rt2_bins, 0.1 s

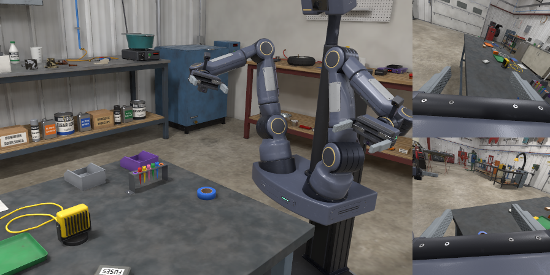R 413 -132 318, 27 96 -7, 93 -24 27, 110. L 253 390 256, 99 9 -7, 10 -97 21, 110. Base. Camera 1068 1039 561, -46 -83 -31, -88 47 2

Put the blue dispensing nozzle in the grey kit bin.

0 128 127 128 128 128 128 0 128 128 128 128 128 128 0 136 109 138
